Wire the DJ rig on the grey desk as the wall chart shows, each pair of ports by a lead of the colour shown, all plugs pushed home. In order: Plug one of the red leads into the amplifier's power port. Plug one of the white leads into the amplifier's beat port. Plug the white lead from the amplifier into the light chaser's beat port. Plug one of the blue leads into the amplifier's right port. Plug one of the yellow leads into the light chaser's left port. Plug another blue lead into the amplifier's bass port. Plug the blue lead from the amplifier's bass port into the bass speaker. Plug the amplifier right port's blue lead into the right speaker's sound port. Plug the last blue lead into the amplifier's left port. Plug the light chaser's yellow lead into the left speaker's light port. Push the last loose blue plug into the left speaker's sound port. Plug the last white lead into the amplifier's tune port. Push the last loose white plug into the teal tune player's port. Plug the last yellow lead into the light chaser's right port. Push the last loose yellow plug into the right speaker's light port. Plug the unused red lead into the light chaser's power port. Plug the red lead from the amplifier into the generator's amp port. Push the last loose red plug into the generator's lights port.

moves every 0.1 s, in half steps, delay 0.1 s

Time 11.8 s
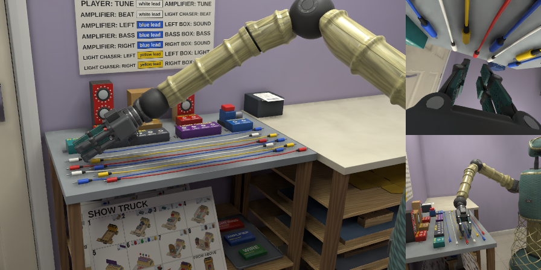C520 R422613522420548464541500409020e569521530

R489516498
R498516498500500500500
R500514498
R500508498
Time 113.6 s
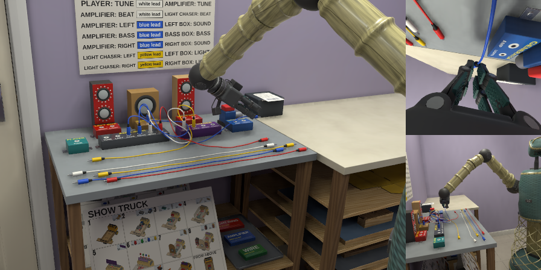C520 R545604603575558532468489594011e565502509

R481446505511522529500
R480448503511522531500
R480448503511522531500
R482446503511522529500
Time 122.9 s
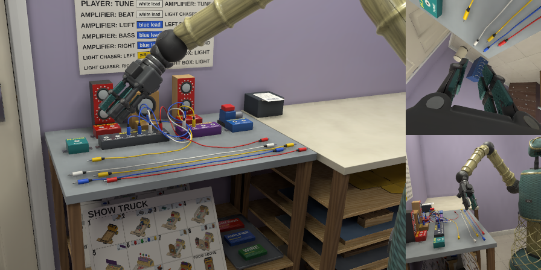C520 R444584516436567462563517424034e580485504

R477562461472522513500
R480570465472522513500
R482570465473520511500
R485564470479516508500
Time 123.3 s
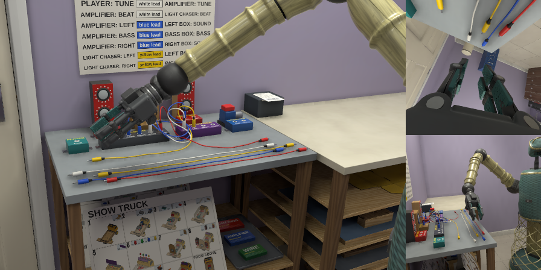C520 R439597508424553461548505413034e582497522

R488556478487510506500
R491544481
R493534485
R494518491
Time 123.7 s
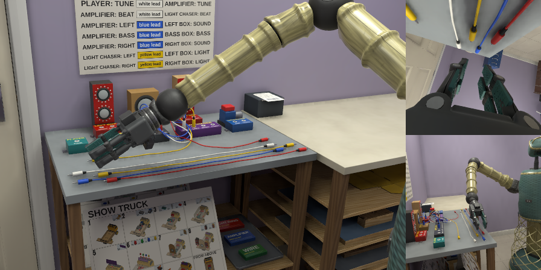C520 R436608503420547462543500410034e583515537

hold
R500500500
R499500496
R497502496500500500486
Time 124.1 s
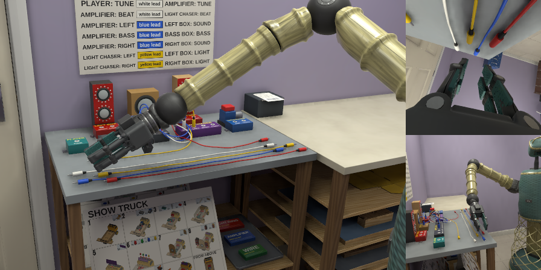C520 R436609502420547462543500410034e582518539

R487514494
R478526492
R474530490
R479526496500502500500
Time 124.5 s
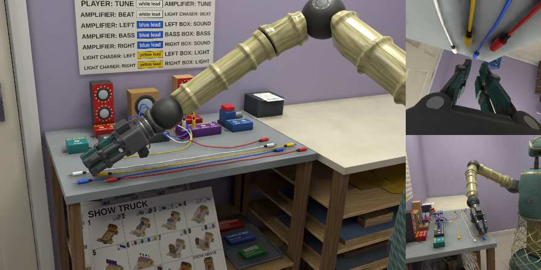C520 R433613501420547462543499410020e579521539

R489520498
R498514500
R500512498
R500508498
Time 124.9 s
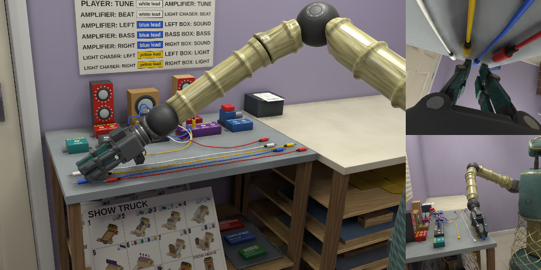C520 R431617500420547463542499409020e577526540

R500506498
R500504500
hold
hold
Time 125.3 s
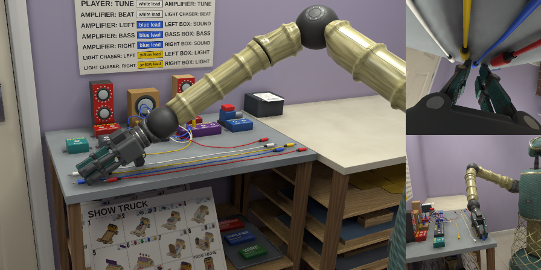C520 R430619500420547463542499409020e576528541

R500500498500500500480
hold
R500500502
R502500502
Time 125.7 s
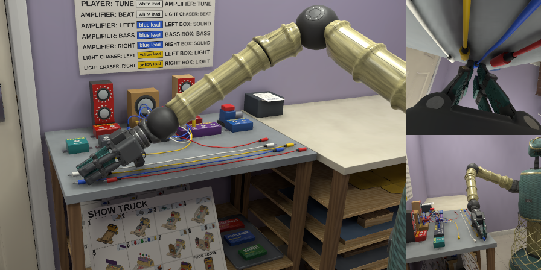C520 R430619500420547463542499409011e576529541

hold
hold
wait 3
R497502496
hold
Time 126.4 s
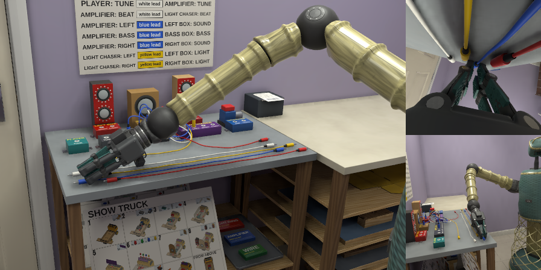C520 R431619500420547463542499409011e577529541

hold
hold
R504484501
R509464503502498498500
R512444508511490496500e494406440
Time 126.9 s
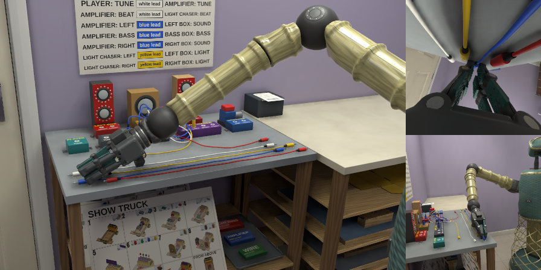C520 R431618500420547463542499409011e577528541

R510436510521484492500e480384408
R507438519526482487500e472380385
R504442524528480487500e467396380
R502444524530478487500
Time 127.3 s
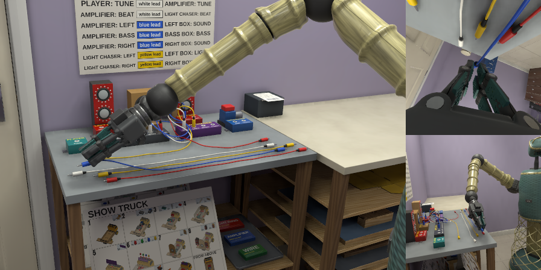C520 R433606503426555461551508415011e575506524

R500444524530478487500
R500444524531478489500
R502446524531478489500
R500448522530478487500
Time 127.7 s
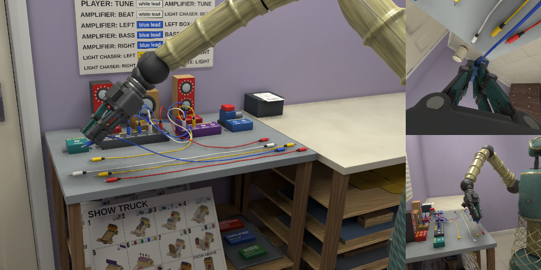C520 R433594508438569463566521428011e569492503

R500450522530478487500
R501458528531478489500
R505466538529478489500
R506480544529478489500
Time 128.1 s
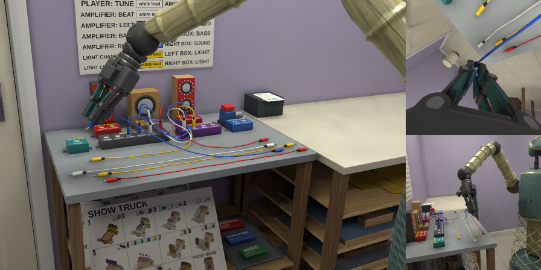C520 R434584514450581471579529445011e565488489

R506490546529478489500
R508496547531478489500
R508498547531478489500
R508500547530478487500
